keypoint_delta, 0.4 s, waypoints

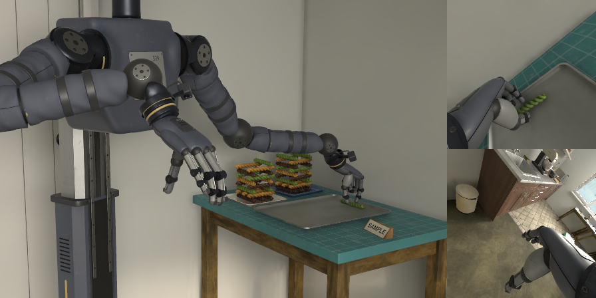R -51 257 1095, 0 100 0, 82 0 -57, 96, tips 15 -12 123, 21 106 124, 4 106 125, -13 107 122, -28 104 102. L 434 514 2080, 0 100 0, -86 0 -51, 12, tips 15 -28 124, 16 -66 126, 6 -44 74, -10 -40 66, -21 -39 60. Base. Camera 541, 0 16 99, 100 0 0

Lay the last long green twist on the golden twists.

R500500500 L500508500510500506491500495t500493501i500509500m500500500r500500499l500500500 B500500500
